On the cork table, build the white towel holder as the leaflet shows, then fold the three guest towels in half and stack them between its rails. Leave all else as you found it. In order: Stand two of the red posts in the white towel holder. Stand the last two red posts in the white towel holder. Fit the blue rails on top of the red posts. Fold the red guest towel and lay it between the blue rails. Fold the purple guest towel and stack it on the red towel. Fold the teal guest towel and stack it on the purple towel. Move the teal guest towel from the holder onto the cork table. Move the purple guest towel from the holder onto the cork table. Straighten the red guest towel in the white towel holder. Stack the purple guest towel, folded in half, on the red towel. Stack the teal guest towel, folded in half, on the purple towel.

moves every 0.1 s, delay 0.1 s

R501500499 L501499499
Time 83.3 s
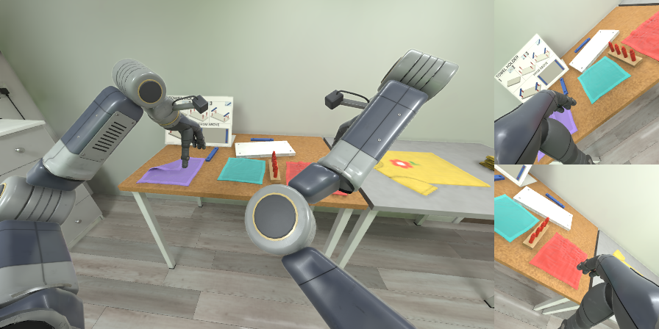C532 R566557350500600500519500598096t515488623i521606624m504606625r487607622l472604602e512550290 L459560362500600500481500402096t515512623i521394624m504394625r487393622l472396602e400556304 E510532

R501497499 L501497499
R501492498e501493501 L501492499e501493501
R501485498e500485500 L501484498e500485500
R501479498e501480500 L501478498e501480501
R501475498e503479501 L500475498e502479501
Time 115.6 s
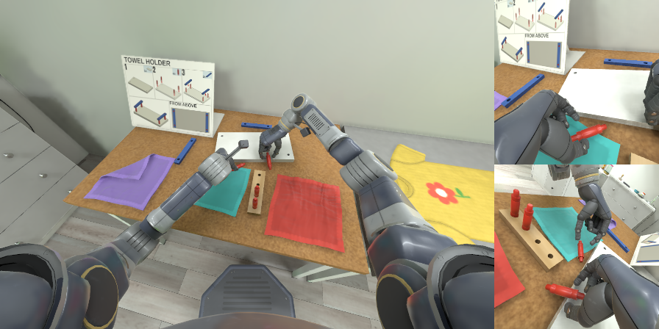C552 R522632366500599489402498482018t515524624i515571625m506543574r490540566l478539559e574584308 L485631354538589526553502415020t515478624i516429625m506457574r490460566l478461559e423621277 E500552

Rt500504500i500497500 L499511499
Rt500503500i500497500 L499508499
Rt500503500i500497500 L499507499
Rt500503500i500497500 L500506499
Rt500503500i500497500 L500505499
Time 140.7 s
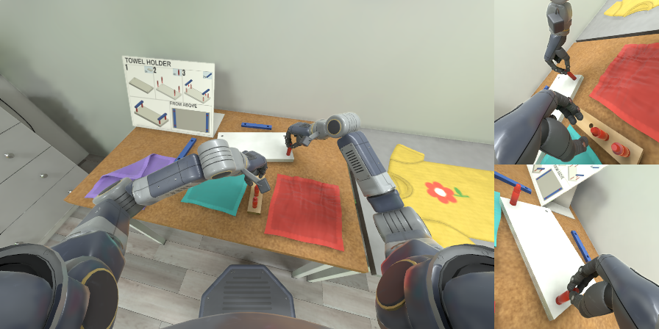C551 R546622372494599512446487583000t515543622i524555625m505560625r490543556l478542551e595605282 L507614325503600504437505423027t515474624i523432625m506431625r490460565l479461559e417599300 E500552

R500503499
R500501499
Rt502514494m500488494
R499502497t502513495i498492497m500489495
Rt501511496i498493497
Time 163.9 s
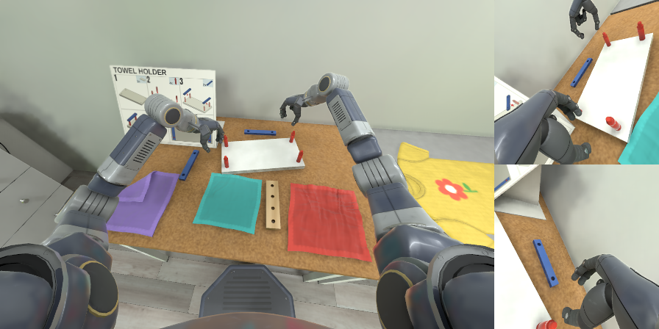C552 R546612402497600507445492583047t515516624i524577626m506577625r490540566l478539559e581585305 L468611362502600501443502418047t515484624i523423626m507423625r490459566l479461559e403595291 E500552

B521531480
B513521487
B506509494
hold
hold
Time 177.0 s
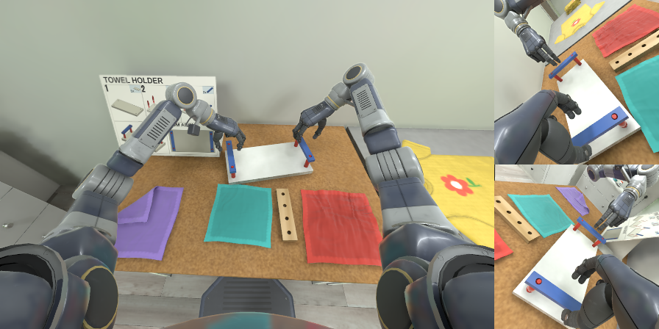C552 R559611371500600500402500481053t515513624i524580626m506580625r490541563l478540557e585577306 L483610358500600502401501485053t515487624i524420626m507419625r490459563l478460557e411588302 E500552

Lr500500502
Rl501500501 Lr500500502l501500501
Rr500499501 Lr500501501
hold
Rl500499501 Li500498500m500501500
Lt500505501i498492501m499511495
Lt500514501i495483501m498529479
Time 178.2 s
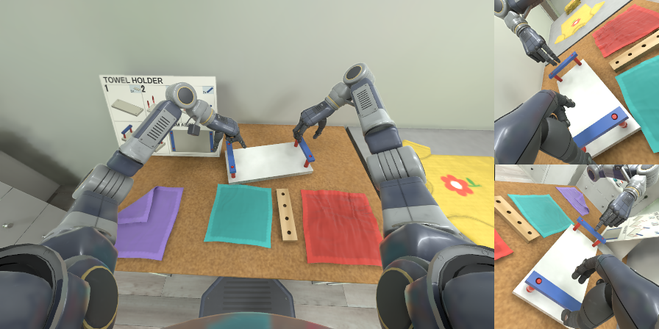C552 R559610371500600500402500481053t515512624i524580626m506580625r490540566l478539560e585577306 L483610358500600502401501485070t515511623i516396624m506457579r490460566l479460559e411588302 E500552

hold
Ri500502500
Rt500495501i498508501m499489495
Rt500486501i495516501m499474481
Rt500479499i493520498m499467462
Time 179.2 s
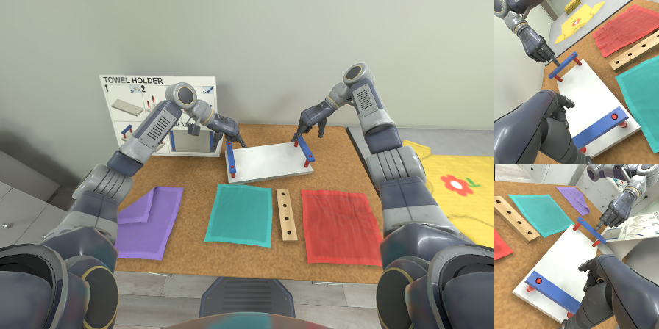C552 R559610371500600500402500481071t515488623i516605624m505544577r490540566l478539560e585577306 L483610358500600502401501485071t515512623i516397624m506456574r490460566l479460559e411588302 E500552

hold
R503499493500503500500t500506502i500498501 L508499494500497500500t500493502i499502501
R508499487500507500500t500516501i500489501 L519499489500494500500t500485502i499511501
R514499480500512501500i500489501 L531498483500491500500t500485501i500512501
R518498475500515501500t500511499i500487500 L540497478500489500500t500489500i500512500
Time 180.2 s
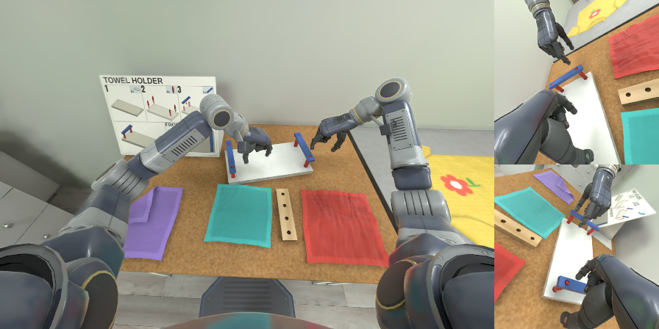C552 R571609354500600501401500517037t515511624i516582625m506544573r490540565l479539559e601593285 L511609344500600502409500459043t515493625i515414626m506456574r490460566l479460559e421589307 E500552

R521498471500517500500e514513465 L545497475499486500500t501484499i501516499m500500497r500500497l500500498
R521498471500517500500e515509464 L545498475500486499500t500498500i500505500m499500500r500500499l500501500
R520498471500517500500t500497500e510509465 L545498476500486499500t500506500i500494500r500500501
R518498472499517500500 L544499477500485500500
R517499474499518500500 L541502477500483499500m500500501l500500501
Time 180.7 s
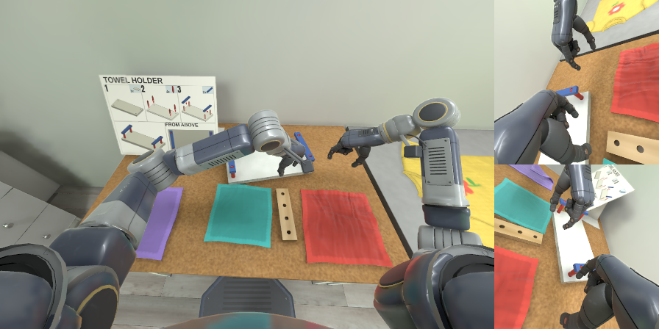C552 R582609338500600501412500548042t515507624i515586625m506543574r490540566l479539560e609600265 L536608331500600501423500436035t515488625i515419626m506457573r490460565l479461559e442585313 E500552

R516500477500518500500 L535506480500483499500
R514501480500517500500 L530510483500485499500
R511503482500517500500 L527519485500488500500
R510504484500517500500 L524527486500491500500
R510505485500516500500 L518533489500493499500e519510490
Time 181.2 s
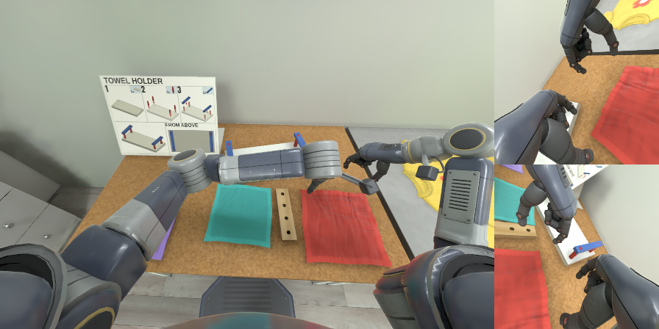C552 R591610326500600501434499575043t515507624i515586625m506544574r490540566l479539560e606608251 L555614321500600500444500417043t515493625i515414626m506457574r490460566l479461560e465584311 E500552

R510508485499514500500 L512536492500493499500e512512491
R511517482499512500500e486515478 L505531496500494500500
R514526479500511500500e478519474 L501523498500496500500
R512532482500511499500e468524480 L500512499
R507534488500510499500e464524488
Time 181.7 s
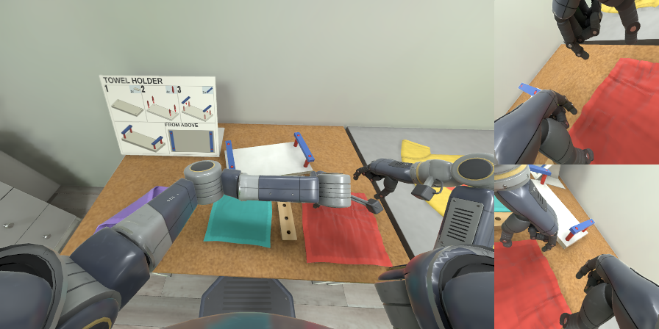C552 R598618317499600500455499590043t515507624i515586625m506544574r490540566l479539560e598616239 L561630317500600500454500411043t515493625i515414626m506457574r490460566l479461560e472589306 E500552

R503530494500508500500
R500522498500506500500
R499511499 L499499499
hold
hold
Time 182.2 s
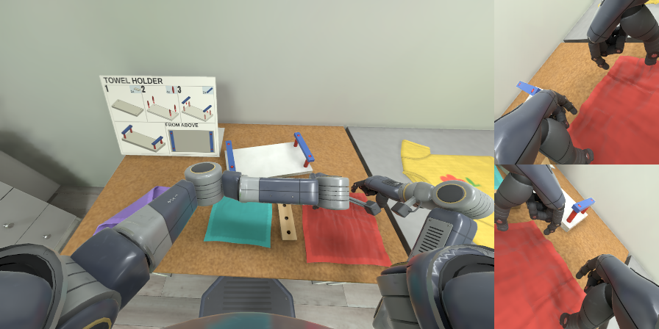C552 R600632314499600500468500595043t515507624i515586625m506544574r490540566l479539560e583625235 L562632317500600500454500411043t515493625i515414626m506457574r490460566l479461560e472590306 E500552

hold
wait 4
R501506500499504499500 L496506501499497500500
R504513501498507499500 L492513502498493500500
R507513501498508499500e490505503 L489514502499492500500
R509511500499508500500e488506506 L488511501500492500500
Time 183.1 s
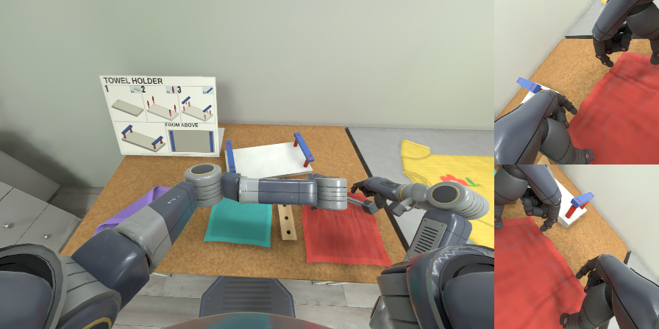C552 R601635315500600499473502596043t515507624i515586625m506544574r490540566l479539560e582626236 L560635318500600499458498409043t515493625i515414626m506457574r490460566l479461560e471592306 E500552

R506509499500507500500e485507505 L491509500500492500500
R501508499500507499500e484506504 L496508499500493500500
L499504499
L499501499500499501500
R500501500500500500500 Lt500496500i500505500r500500499
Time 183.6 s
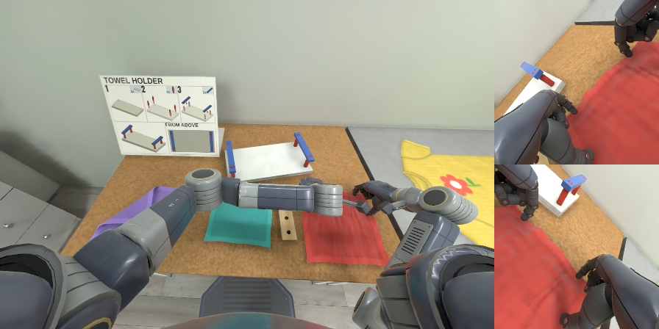C552 R604639315501600498485502599043t515507624i515586625m506544574r490540566l479539560e575629238 L557639318500600499470499405043t515493625i515413626m506457574r490460566l479461560e471594304 E500552

Ri499500500 L499501500t500489500i500513500m500500497r500500497l500499498
Rt500504500i499496500 Lt501480498i501521498l501500497
R499501498t500512500i499488500 L499501497t502469494i503534493m500500497r500500497l501500497
R499501496499500500500 L500501495t503464489i504539488m500500497r500500497l501499497
R499501495t500510500i500499500 L501500495500501500500t503469488i504531487m500500497r500500497l501500497
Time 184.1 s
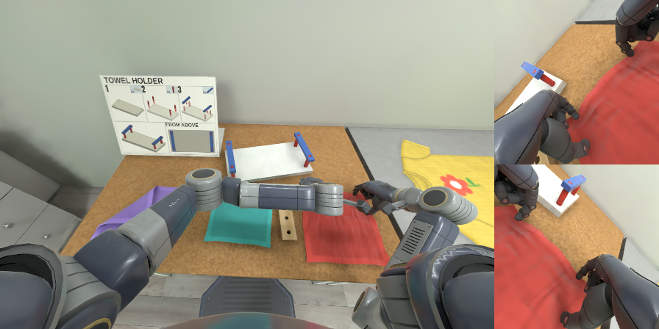C552 R604639315501600498485502599038t515511625i515585625m506544574r490540566l479539560e575629238 L557639318499600499470498405014t516473623i516433624m506457571r490460563l479461557e471594304 E500552

R499501494499499500500t500509500i501502500 L500499496500501500500t502479491i503519492m500500497r500500497l500500498
R498501494t500509500 L500499495500502500500t502479491m500500497r500500497l500500498
R497501495499498500500t500510500 L500499496t502478490i503521490m500500497l500500498
R497501496t500511499i501499500 L500500496t502475488i503523488m500500497r500499497l500499498
R497501496t501506498i501492500e497501502 L500500496500501500500m500500497
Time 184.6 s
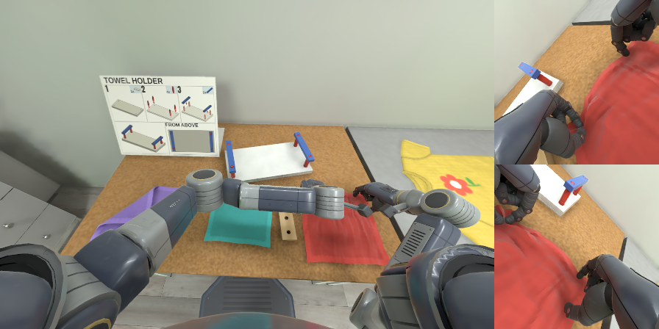C552 R603639313501600498483502599026t514524625i514587625m506544574r490540566l479539560e573629237 L557639316499600498468498405000t518461621i519447622m506456566r491460559l479460553e471594304 E500552

R497501496499498500500t502519494i502476498m500500498r500501498l500500498e495502504 L500499496t502473487i504525487m500499498l500499499
R497501496t504529488i504462493m500500497r500500497l501500497e495502504 L499499496500501499500t503473487r499499499l500499499
R498501495t504530486i505461490m500500497r500500497 L500499496500501499500t503474488i505524488m500499499
R499500495500499500500t503523489i504472489m500500497r500500497l501501497 L500499496500501500500t502477490i504522489r499499499l500499499
R499499495i503477491m500500497r500500497 L500499495500502500500t501480492i503519492r500498499
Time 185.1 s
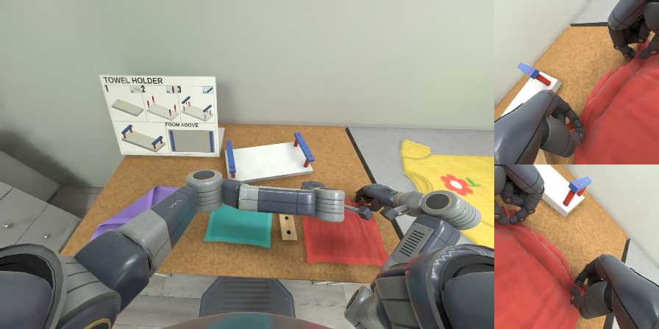C552 R602640311501600497481503598000t517548618i516563623m506543571r490540563l479539557e571630238 L558639315500600498467498406000t516461622i517447623m506455563r490458556l478459551e471595304 E500552

R498499496500499500500t503520491m500500497r500500497l500500498 L500500495t501484494i503515494
R497499496500498500500t503521489i505474489m500500497r500500497l500500498 L499500496500501500500t500488496i501511496
R498500496t503522489i505472488m500500497l500500498 L500500496t499491498i499507498
R498500496t503522488m500500497r500501497l500501498 L500500496500501500500t499495499i499504499
R498500496499499500500t503522488i505470487m500500497l500501498 L500500496t500497500i501502500
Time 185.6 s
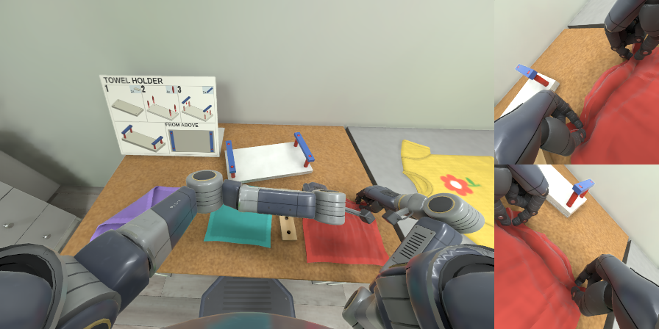C552 R602639309501600498479503598000t516550619i515565624m506544567r490540559l479540554e570630238 L558639313500600498465498407000t516462623i517447624m506455563r490457556l478458551e471595303 E500552

R498500497t502522487m500501498 Lt500498500i500502500m500500501r500501501l501500501
Ri504469486m500501498r499501499l500501499 Lt500499500i500501500m500500503r500501503l501501502
Rt502522487l500501499 Lm500501504r500502504l501501503
Rt502521488r500501499 Li500501500m500501505r500501504l500501504
Rt503518491i505474490r500501499 Lm500501504r500501503l500501503
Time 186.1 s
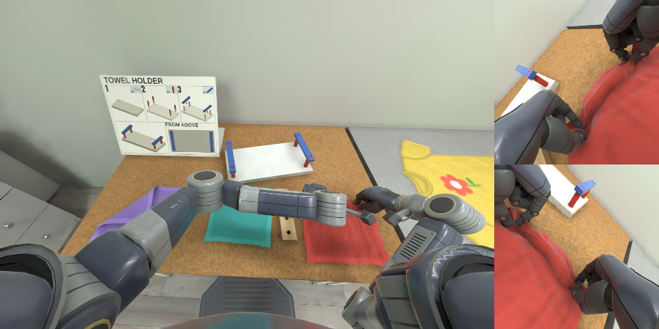C552 R602639309501600497478503598000t516551619i515565624m506545563r490542557l478542551e570630238 L558639312500600499464498407000t516462624i516446625m506456565r490458558l479459553e472595303 E500552

R500500499t502513494i504479493r500502499 L499500498t500494498i501506498m500500502
R499499499t500510496i502482494 Lt501490497i502509497m500499498r500500499l500500499
Rt498507497i499484495 L499499499m500500497r500500497l500499498
Rt499505498i500486496 L499499499i501509497m500500497
R500499499t500504498i501487496 Li501510497m500500497r500499497l501499498
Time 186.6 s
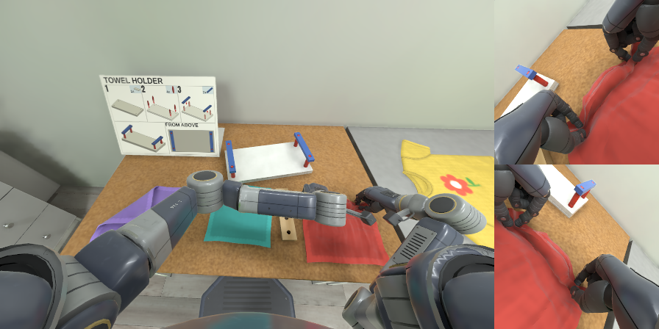C552 R601639309501600497478503598000t517551620i516566625m506545563r490543556l478542551e570630238 L558639312499600498464498407000t516461624i517446625m506456567r490459560l478460554e472595303 E500552

R500498499501500500500t500504499i501488497 L500498499i501510496l500499498
R500490499502500500500t500503499i501489497 L499491499501500500500t501489496m500499498
R499482499503500500500i502490497 L499482499i502510496m500499498r499499499l500500499
R499479499t500504499i502490497 L499478499501500499500r499499499e502489505
R499480499501500501500 L499480499
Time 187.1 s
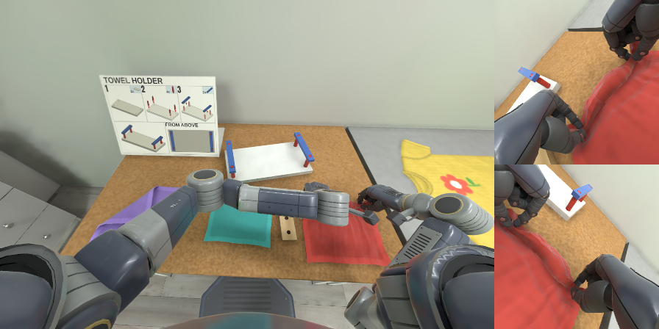C552 R601635309501600499478501598000t516550621i515565625m506545563r490543556l478542551e572630238 L558635312499600499464499407000t516462624i516447625m506455563r490458557l478458552e472594304 E500552

R499488499t500504499 L498488500l500500499
R499496499500500500500 L499496500
hold
hold
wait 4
R496489499t500503499i501491498 L496489498
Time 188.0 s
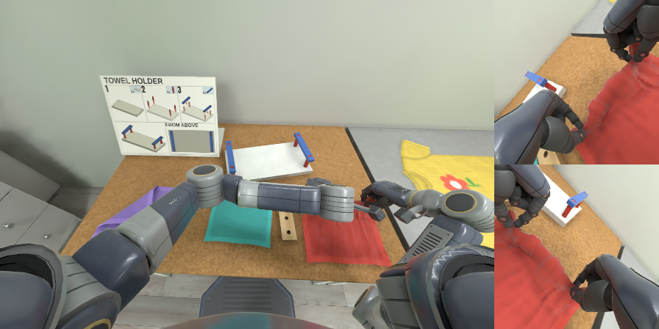C552 R601630309500600500478500598000t516550622i516565625m506545563r490543556l478542551e575629238 L558630312500600500464500407000t516462624i517447625m506455563r490457556l478458551e472591305 E500552

R493477499500499500500i501492498 L493478497500499500500t500490497i501509497
R489465498500498500500t500502499 L489465496501498500500t500491497
R486456498500497500500t500503499i501493498e538482507 L486455495501498500500i501508497e501481508
R485450499500497500500e549472504 L485450495500497500500e502477509
R484448499500497500500t500503499e555462501 L484448495t500491497e504476508
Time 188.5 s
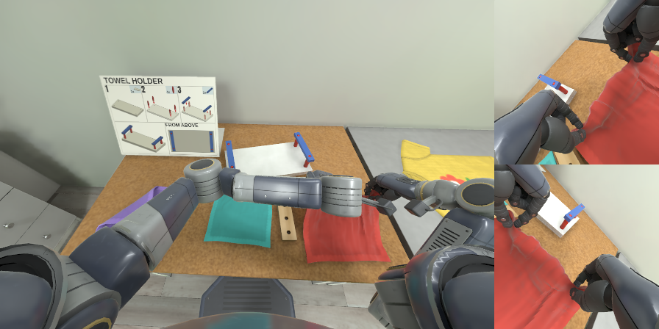C552 R597616308500600500475500597000t516549622i516564625m506545563r490543556l478542551e587624241 L554616311501600500466501406000t516462624i516447625m506455563r490457556l478458551e472586308 E500552

R484448499500497500500e555453499 L484448495500497501500e504474507
R483448500500497501500i501494498e551445499 L483448496500497501500e501462510
R481449504500497501500e546437501 L481449499499497500500e492450514
R478452510500497501500e539434503 L478451505500497500500e483445513
R475456517500497501500t500502499e529434512 L475456513500497500500e475447511
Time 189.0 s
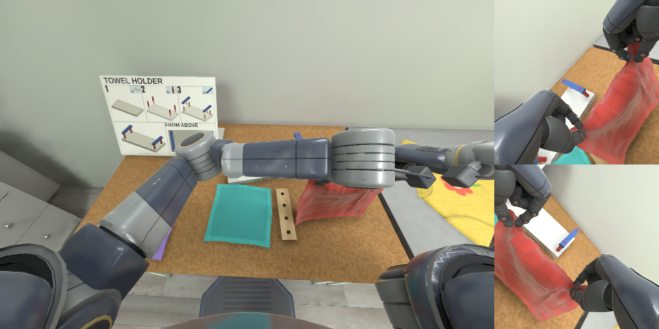C552 R588588310500600500470500595000t516549622i516564625m506545563r490543556l478542551e615596241 L545588309500600500471500404000t516462624i516447625m506455563r490457556l478458551e471567313 E500552

R474460524501497500500e517444526 L473461520500497500500e467450507
R472469530501498500500e507458538 L472469527e460455504
R472477534e499469542 L472477533499499501500e457463500
R473485537e495476542 L473485537e462481500
R473490539e491480541 L474491539e468495500
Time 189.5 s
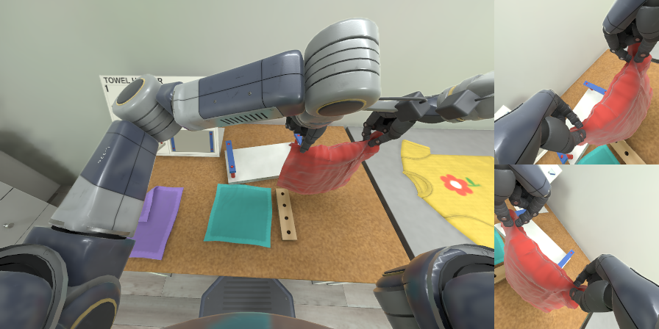C552 R575569324500600500466500594000t516548622i516564625m506545563r490543556l478542551e624567256 L531569322500600500475500403000t516462624i516447625m506455563r490457556l478458551e453542316 E500552

R474495540e488485539 L474495540
R474498541501499500500e484487539 L474497541501499499500
R475499542e484488536 L474499541
R475499541e480492537 L474500541
R475500541e476497538 L474500540
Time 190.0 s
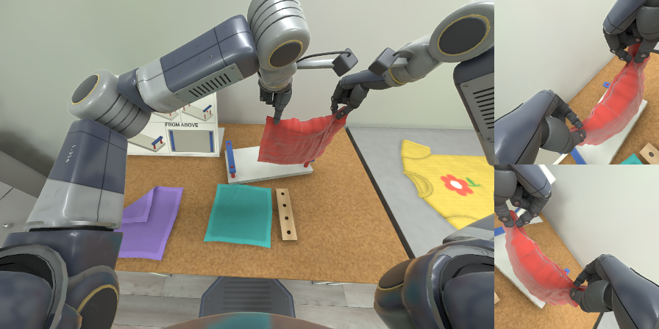C552 R561566347500600499465501594000t516548622i516564625m506545563r490543556l478542551e617558278 L518566345500600500476500403000t516462624i516447625m506455563r490457556l478458551e437542316 E500552

R474500541 L475500540
R475500541 L475500541e492511500
R475499541 L474499541501499500500e494511500
R476499541501499500500 L475499540
R477499538 L476499537
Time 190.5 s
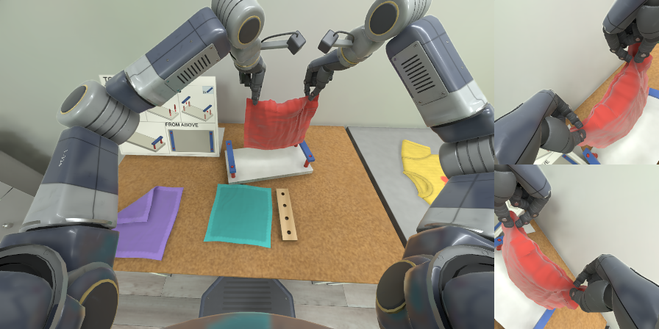C552 R548566370500600499465501594000t516548622i516564625m506545563r490543556l478542551e602554296 L505566368500600500477500403000t516462624i516447625m506455563r490457556l478458551e431546316 E500552

R482500530 L481500529
R487499521 L487499520
R494499510 L494498509
hold
L500499498
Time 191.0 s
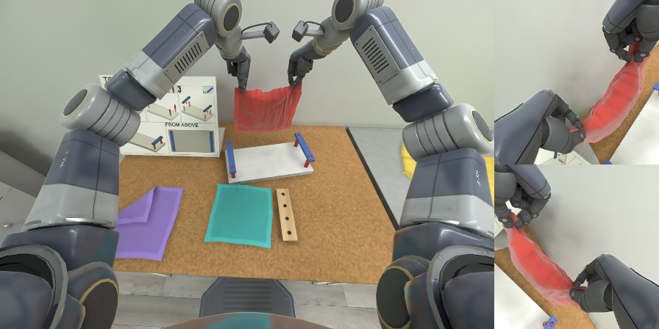C552 R539566385500600500464500593000t516548622i516564625m506545563r490543556l478542551e590551305 L496567382500600500477500403000t516462624i516447625m506455563r490457556l478458551e431547315 E500552

hold
hold
hold
hold
hold
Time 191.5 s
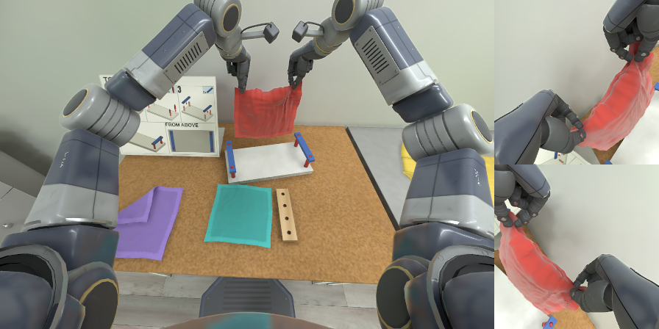C552 R539566385500600500464500593000t516548622i516564625m506545563r490543556l478542551e590552305 L496566382500600500477500403000t516462624i516447625m506455563r490457556l478458551e430547316 E500552

hold
hold
R499508499e502501499 L499509499
R499518499e503509499 L499520499
R499526499e504515499 L499529499
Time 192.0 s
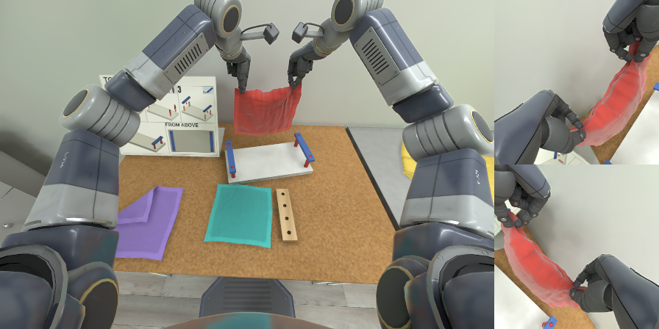C552 R539568385500600500464500593000t516548622i516564625m506545563r490543556l478542551e591552305 L496568382500600500477500403000t516462624i516447625m506455563r490457556l478458551e430548316 E500552

R498531498 L499534498
R498533497 L498536497
R500533494 L499535494
R502529486 L501531486e492515498
R503527476e516519486 L503527477e489514497
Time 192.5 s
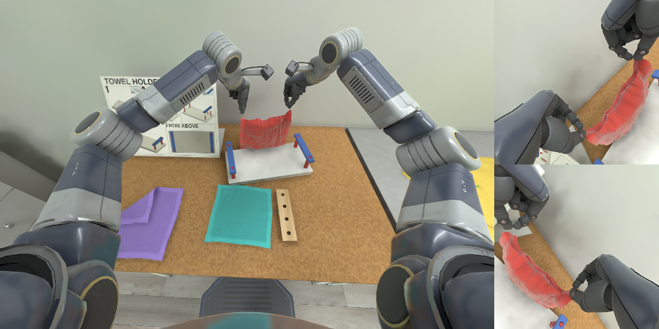C552 R539586384500600500464500593000t516548622i516564625m506545563r490543556l478542551e594563303 L496587381500600500477500403000t516462624i516447625m506455563r490457556l478458551e426560315 E500552

R505524469e520516482 L505523469e492515496
R506521466 L506521465e492514496
R506522465 L506522464e493514496
R506522465 L505522465e494514496
R505522465 L505522466e495514496
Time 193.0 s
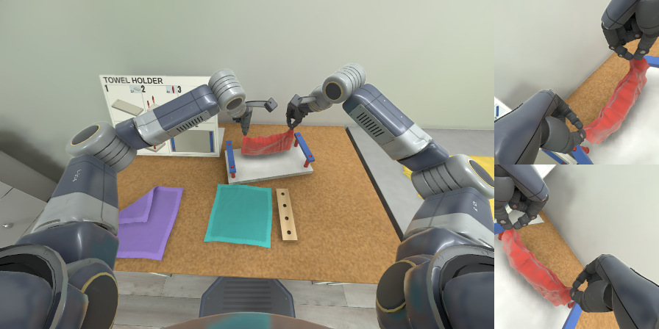C552 R542598369500600501464499593000t516548622i516564625m506545563r490543556l478542551e605573292 L499600366500600501477501403000t516462624i516447625m506455563r490457556l478458551e420566313 E500552

R505521465 L506522466499500500500e498513497
R506521465 L506522465e499513497
R506522465 L505522465e500513497
R506522466 L506521465
R506521467 L505520467
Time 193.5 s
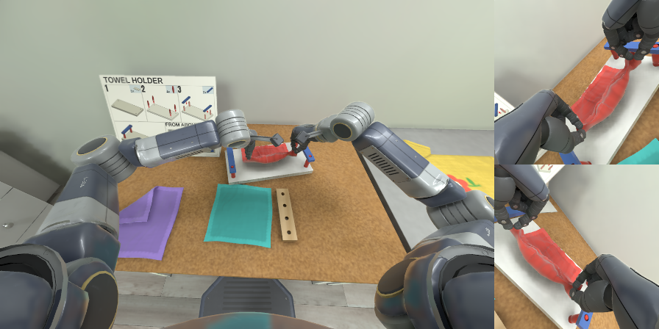C552 R545611350500600501464499593000t516548622i516564625m506545563r490543556l478542551e612583277 L502612347500600500477500403000t516462624i516447625m506455563r490457556l478458551e418574311 E500552

R504516473 L504517473
R502511481 L503512480
R501506490 L502506490
R500501496 L500502496
hold
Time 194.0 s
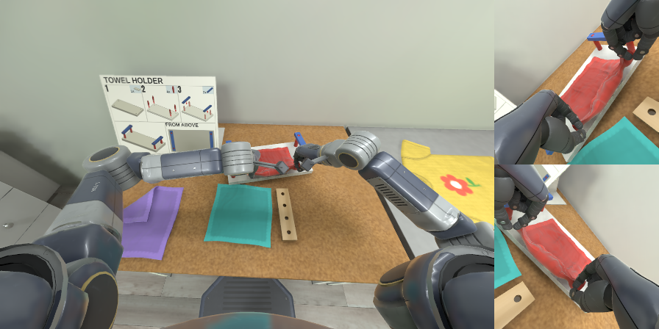C552 R547619338500600501464499593000t516548622i516564625m506545563r490543556l478542551e614591265 L504620335500600500477500403000t516462624i516447625m506455563r490457556l478458551e419580310 E500552

hold
hold
R498499509500499500500 L498498508500499500500
R496498520499497500500 L496496517500497500500e498495501
R494497531500496499500 L495496525500496500500e499493502
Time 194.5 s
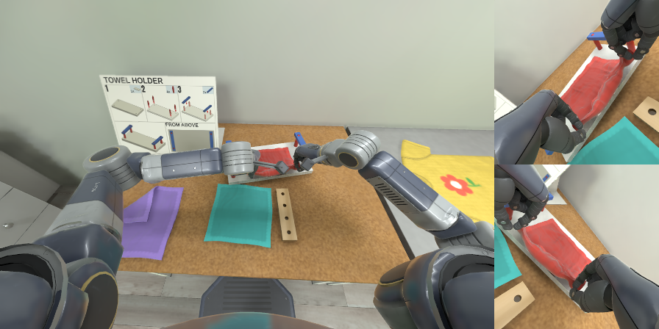C552 R547618339500600500464500593000t516548622i516564625m506545563r490543556l478542551e614590267 L504620336500600500478500403000t516462624i516447625m506455563r490457556l478458551e419580310 E500552

R493497537500496500500e491488530 L494496530500496500500e500494502
R492498538500496500500e489489529 L493497532501496500500e501496502
R493499537501497500500e487492527 L493499532501497500500e501497501
R494502534e486495523 L493502532e501498501
R494506531 L494504531e500500500
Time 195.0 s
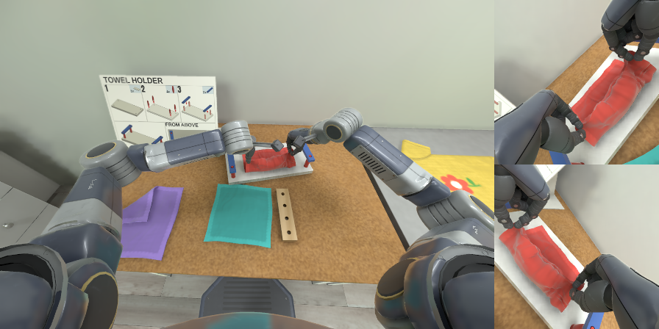C552 R544618359500600499457501590000t516548622i516564625m506545563r490543556l478542551e609585281 L501619352500600500485500401000t515462624i516447625m506455563r490457556l478458551e419576311 E500552

R494510527 L494508528e502502500
R495513520501501500500 L495512521
R498516505 L498516505
R502519490 L501519490
R503519481 L503517481
